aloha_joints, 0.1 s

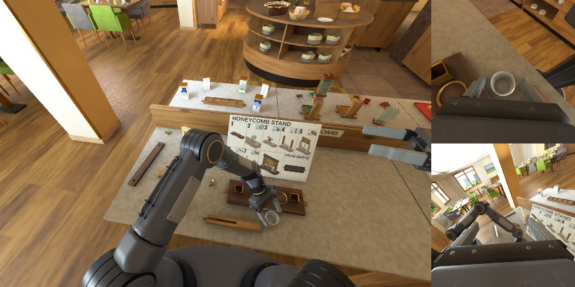R joints -38 -20 -68 97 41 90 99, 338 -327 1301, 43 88 -21, 82 -47 -31, 110. L joints -31 81 2 76 34 49 53, 331 -218 828, -51 -49 -71, -69 72 0, 78. Torso joints 573. Base. Camera 51 2 1585, 66 4 -75, 6 -100 0
[-0.538, 1.413, 0.038, 1.334, 0.594, 0.850, 0.918, 0.71, -0.656, -0.350, -1.181, 1.692, 0.721, 1.572, 1.732, 1.00, 0.573, 0.000, 0.000, 0.000]

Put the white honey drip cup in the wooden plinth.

[-0.538, 1.452, 0.044, 1.318, 0.598, 0.830, 0.908, 0.34, -0.655, -0.350, -1.180, 1.692, 0.721, 1.571, 1.732, 1.00, 0.573, 0.000, 0.000, 0.000]
